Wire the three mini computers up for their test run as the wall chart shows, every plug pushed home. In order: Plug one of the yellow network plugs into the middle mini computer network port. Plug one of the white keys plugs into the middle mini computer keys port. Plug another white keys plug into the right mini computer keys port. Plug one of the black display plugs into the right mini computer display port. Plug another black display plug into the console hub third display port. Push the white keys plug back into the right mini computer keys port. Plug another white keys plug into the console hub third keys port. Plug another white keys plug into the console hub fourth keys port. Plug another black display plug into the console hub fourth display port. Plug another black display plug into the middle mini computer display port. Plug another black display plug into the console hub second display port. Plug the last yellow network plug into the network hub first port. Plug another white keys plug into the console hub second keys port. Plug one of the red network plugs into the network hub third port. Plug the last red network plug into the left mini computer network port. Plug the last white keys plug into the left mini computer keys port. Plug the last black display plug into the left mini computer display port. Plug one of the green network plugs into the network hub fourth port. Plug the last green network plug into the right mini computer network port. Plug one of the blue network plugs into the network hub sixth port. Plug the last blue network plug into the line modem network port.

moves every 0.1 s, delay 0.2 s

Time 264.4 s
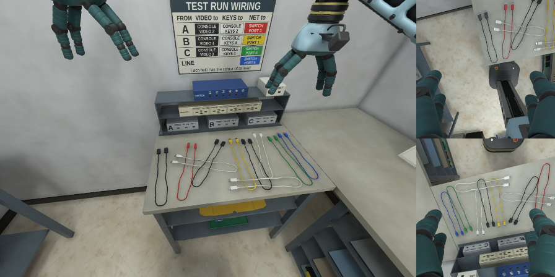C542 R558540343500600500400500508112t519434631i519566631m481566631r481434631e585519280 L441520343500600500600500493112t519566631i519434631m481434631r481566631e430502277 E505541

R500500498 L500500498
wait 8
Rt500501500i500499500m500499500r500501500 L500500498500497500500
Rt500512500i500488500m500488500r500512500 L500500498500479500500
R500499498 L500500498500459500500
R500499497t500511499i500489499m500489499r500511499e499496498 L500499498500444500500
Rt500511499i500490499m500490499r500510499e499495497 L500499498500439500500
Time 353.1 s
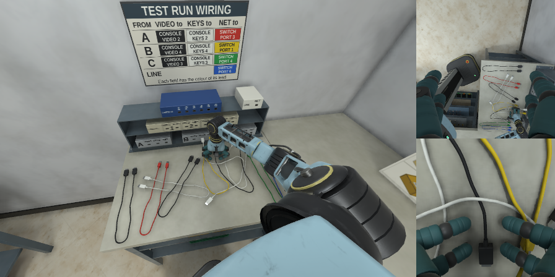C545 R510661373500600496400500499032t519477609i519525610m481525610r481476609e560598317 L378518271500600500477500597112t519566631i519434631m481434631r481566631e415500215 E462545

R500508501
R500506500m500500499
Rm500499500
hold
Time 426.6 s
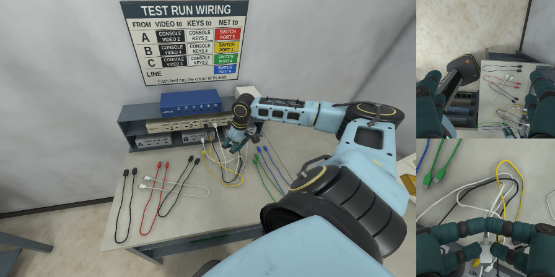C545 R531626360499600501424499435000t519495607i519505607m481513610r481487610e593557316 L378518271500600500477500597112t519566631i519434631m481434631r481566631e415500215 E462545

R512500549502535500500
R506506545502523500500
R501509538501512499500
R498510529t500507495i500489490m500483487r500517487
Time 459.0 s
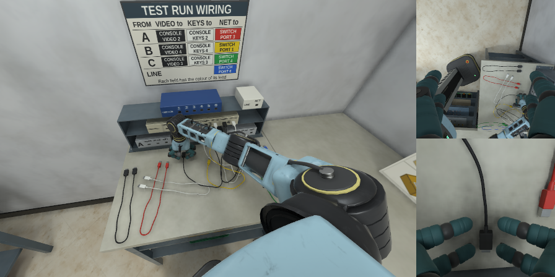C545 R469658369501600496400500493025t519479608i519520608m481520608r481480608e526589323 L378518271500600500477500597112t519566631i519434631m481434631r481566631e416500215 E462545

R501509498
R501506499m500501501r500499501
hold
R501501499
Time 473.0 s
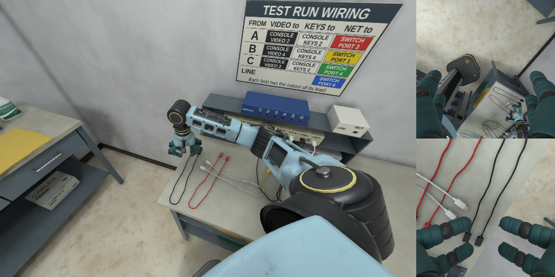C545 R478631354501600498400501491030t519477609i519523609m481523609r481477609e549586328 L378518271500600500477500597112t519566631i519434631m481434631r481566631e416500215 E462545

R516540535500521501500
R514535529501515500500
R511527522
R509520515501504500500
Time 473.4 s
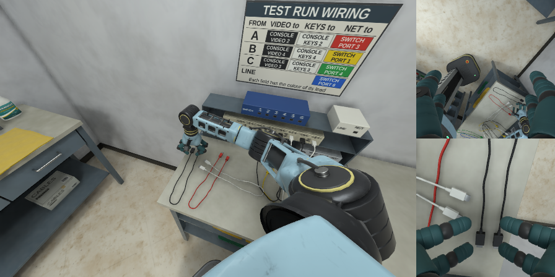C545 R483646368500600496402500520030t519477609i519523609m481523609r481477609e547588326 L378518271500600500477500597112t519566631i519434631m481434631r481566631e416500215 E462545

R506511508
R503505503
hold
hold
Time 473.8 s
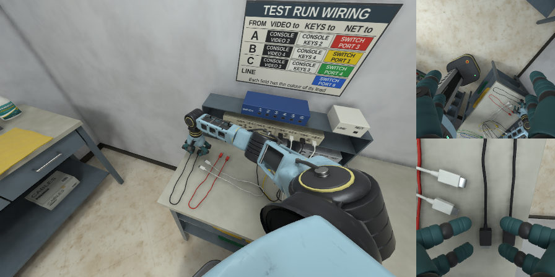C545 R486654374499600496404501527030t519477609i519523609m481523609r481477609e544589326 L378518271500600500477500597112t519566631i519434631m481434631r481566631e416500215 E462545

R500499499
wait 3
R500498499
hold
hold
R500499499
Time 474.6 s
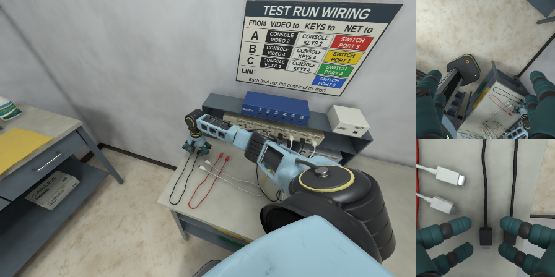C545 R487654375499600496404500527030t519477609i519523609m481523609r481477609e544589326 L378518271500600500477500597112t519566631i519434631m481434631r481566631e416500215 E462545

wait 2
R501506499t500501499i500498499m500498499r500502499
R501513500t500503498i500495498m500495498r500505498
R501518500t500501499i500499499m500498499r500502499
R501518499501500500500t500503500i500497499m500496499r500504499
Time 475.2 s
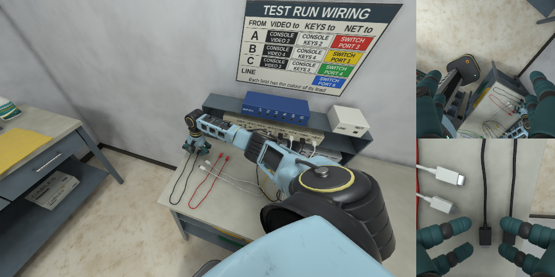C545 R486655375499600496404500527029t519477609i519523609m481523609r481477609e544589326 L378518271500600500477500597112t519566631i519434631m481434631r481566631e416500215 E462545

R500515498t500499501i500501501m500501501r500499501
R501512498t500499501
R501508498
R500506499i500501501
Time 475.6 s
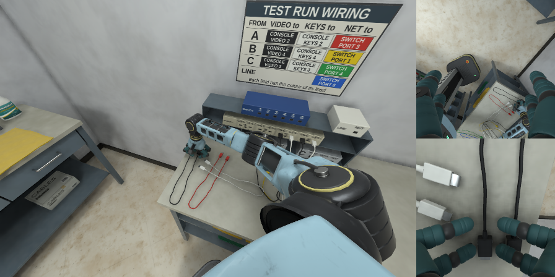C545 R487661375499600497404500527024t519480608i519520608m481519608r481481608e542591325 L378518271500600500477500597112t519566631i519434631m481434631r481566631e416500215 E462545

Rm500502501
R500502499r500499500
Rm500503502
Rm500503503
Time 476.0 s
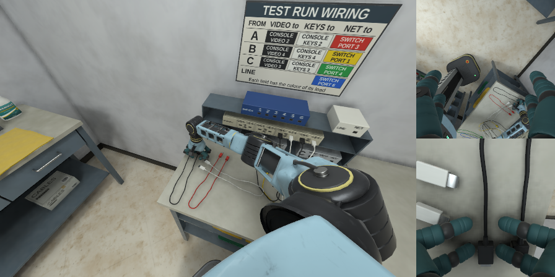C545 R486663375499600497404500527027t519478609i519521609m481519607r481479609e541591324 L378518271500600500477500597112t519566631i519434631m481434631r481566631e415500215 E462545

Rm500504503r500499501
Rt500505500i500495500m500498503r500504501
Rm500497502
Rt500505500i500495500m500496501r500505500
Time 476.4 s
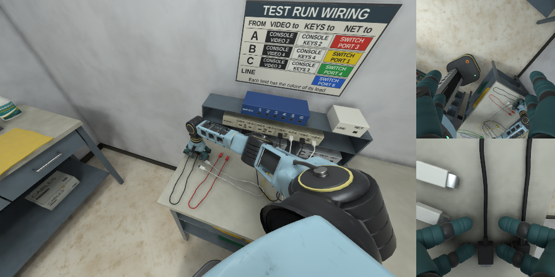C545 R486663375499600498404500527027t519479609i519522609m481520608r481479609e541591324 L378518271500600500477500597112t519566631i519434631m481434631r481566631e415500215 E462545

Rt500505500i500495500m500496500r500505500
Rt500505500i500495500m500501500r500499500
Rt500505500i500495500
Rt500505500i500495500
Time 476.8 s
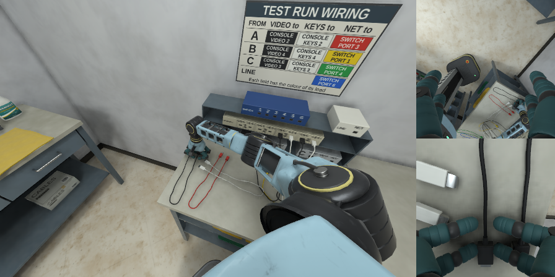C545 R486663375499600498404500527013t519486609i519515609m481516609r481483609e541591324 L378518271500600500477500597112t519566631i519434631m481434631r481566631e415500215 E462545

Rt500505500i500495500m500501501r500499501
Rt500505500i500495500
Rt500505500i500495500
Rt500505500i500495500
